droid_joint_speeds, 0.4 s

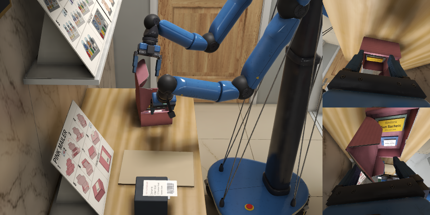R joints -9 26 95 28 -101 -75, 601 -24 198, 20 51 -84, -97 -1 -24, 94. L joints 5 20 86 33 -106 -85, 555 136 95, 1 -53 -85, 100 1 0, 70. Torso joints 715. Base. Camera 794 1629 1061, -13 -83 -53, -99 15 1

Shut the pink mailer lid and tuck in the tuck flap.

[0.00, -0.01, 0.00, 0.00, 0.01, -0.01, 0.00, -0.04, -0.02, 0.02, -0.06, 0.01, 0.02, 0.25, 0.000, 0.000, 0.000, 0.000]
